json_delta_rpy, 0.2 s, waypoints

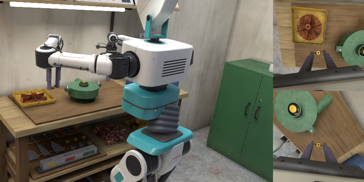R 512 -130 133, 0 0 -100, 62 -79 0, 42. L 539 247 129, 1 0 -100, 10 -99 0, 42. Base. Camera -802 1047 708, 63 -70 -34, -71 -70 12

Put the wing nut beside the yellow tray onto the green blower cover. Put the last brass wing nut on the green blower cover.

{"right": {"position": {"x": 4.7, "y": 14.9, "z": 32.0}, "rotation": {"roll": -0.3, "pitch": 0.4, "yaw": -9.0}, "grip": 0.26}, "left": {"position": {"x": 1.1, "y": -23.3, "z": 33.0}, "rotation": {"roll": 0.2, "pitch": 0.7, "yaw": -2.5}, "grip": 0.25}, "base": {"forward": -0.2, "left": 0.0, "turn_left": 0.0}}
